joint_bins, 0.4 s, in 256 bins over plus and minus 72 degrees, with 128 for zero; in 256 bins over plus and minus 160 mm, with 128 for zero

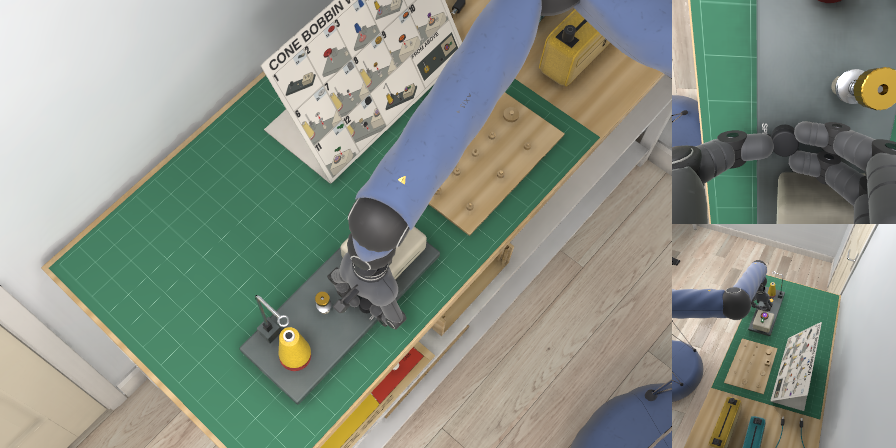R joints 101 17 -117 95 -64 6 -166, 790 -2 877, 4 2 -100, 89 -46 3, 16, tips 0 -21 158, 15 19 160, -15 16 160. Torso joints 717. Base. Camera 603 506 2366, 18 -39 -90, -95 -30 -6

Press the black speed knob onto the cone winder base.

128 128 128 128 128 128 128 27 128 118 133 128 137 132 128 136 131 128 128 128 128
